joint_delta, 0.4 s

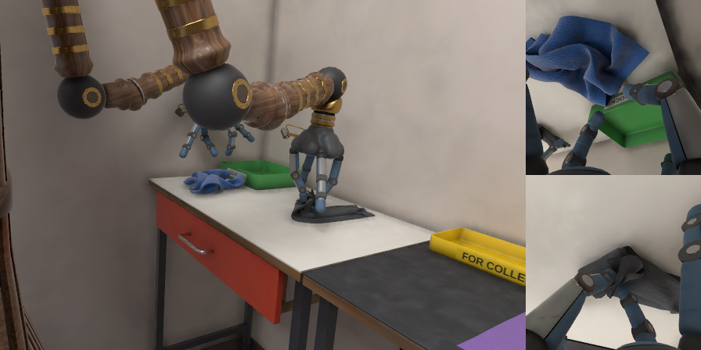R joints 9 19 -29 86 13 -105 54, 631 -93 853, -7 3 -100, 85 -52 -8, 3, tips 0 -8 181, 131 0 170, -1 15 179, -136 0 165. L joints -5 5 20 108 11 -106 -90, 597 304 906, 17 -17 -97, -18 96 -20, 47, tips 0 33 179, 146 0 158, 0 -33 179, -145 0 159. Torso joints 521. Base. Camera -59 -829 1096, 58 79 -19, 81 -58 8

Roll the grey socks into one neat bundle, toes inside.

R495578528341601499415497t500527481i497500501m501464475r513500508 L500499500502501500500499i500500500m500500500r499500499 B500500500
